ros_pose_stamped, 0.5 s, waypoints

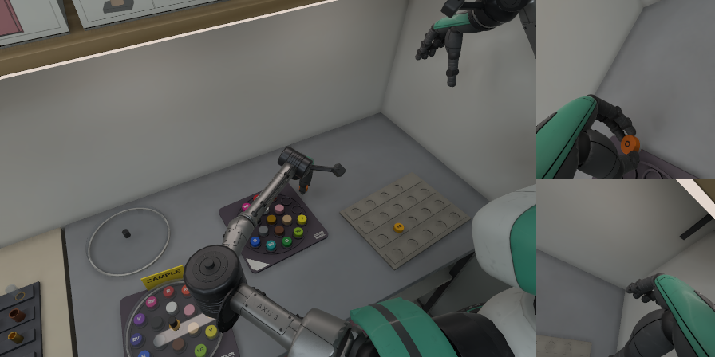R 570 -132 424, 0 0 -100, 100 0 0, 96, tips 15 -12 123, 21 106 124, 4 106 125, -13 107 122, -28 104 102. L 609 139 71, 0 0 -100, -90 44 0, 18, tips 15 -29 124, 25 -62 125, 6 -64 125, -10 -43 56, -22 -42 51. Base. Camera -14 377 821, 66 -14 -73, -24 -97 -3
right_pose: {position: {x: 0.5700, y: -0.1325, z: 0.4240}, orientation: {x: -0.707, y: -0.707, z: 0.000, w: 0.001}}
right_gripper: {position: 0.0960}
right_thumb: {thumb_x: 0.0149, thumb_y: -0.0120, thumb_z: 0.1231}
right_index: {index_x: 0.0211, index_y: 0.1056, index_z: 0.1242}
right_middle: {middle_x: 0.0039, middle_y: 0.1063, middle_z: 0.1253}
right_ring: {ring_x: -0.0125, ring_y: 0.1067, ring_z: 0.1216}
right_little: {little_x: -0.0281, little_y: 0.1044, little_z: 0.1022}
left_pose: {position: {x: 0.6090, y: 0.1392, z: 0.0712}, orientation: {x: -0.530, y: 0.848, z: 0.001, w: 0.001}}
left_gripper: {position: 0.0185}
left_thumb: {thumb_x: 0.0149, thumb_y: -0.0294, thumb_z: 0.1240}
left_index: {index_x: 0.0245, index_y: -0.0622, index_z: 0.1253}
left_middle: {middle_x: 0.0063, middle_y: -0.0636, middle_z: 0.1250}
left_ring: {ring_x: -0.0100, ring_y: -0.0425, ring_z: 0.0557}
left_little: {little_x: -0.0218, little_y: -0.0417, little_z: 0.0509}
base: {forward: 0.0000, left: 0.0000, turn_left: 0.000}

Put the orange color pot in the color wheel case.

right_pose: {position: {x: 0.5699, y: -0.1326, z: 0.4237}, orientation: {x: -0.707, y: -0.707, z: 0.000, w: 0.000}}
left_pose: {position: {x: 0.6151, y: 0.1886, z: 0.0524}, orientation: {x: -0.527, y: 0.850, z: 0.001, w: 0.001}}
left_gripper: {position: 0.0031}
left_thumb: {thumb_x: 0.0160, thumb_y: -0.0407, thumb_z: 0.1210}
left_index: {index_x: 0.0233, index_y: -0.0561, index_z: 0.1233}
left_middle: {middle_x: 0.0062, middle_y: -0.0584, middle_z: 0.1230}
left_ring: {ring_x: -0.0105, ring_y: -0.0421, ring_z: 0.0561}
left_little: {little_x: -0.0214, little_y: -0.0417, little_z: 0.0509}
